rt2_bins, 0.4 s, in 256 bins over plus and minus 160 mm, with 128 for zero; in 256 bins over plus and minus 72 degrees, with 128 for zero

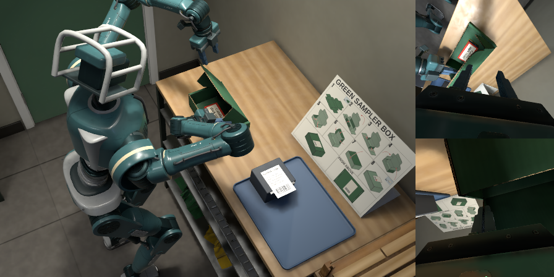R 442 -89 109, 93 -6 -37, 7 100 4, 2. L 462 95 283, 21 -9 -97, 90 41 16, 54. Base. Camera -161 -985 1490, 30 51 -81, 88 -47 3

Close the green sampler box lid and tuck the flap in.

0 128 128 128 128 128 128 255 135 91 100 140 141 93 129 128 128 128
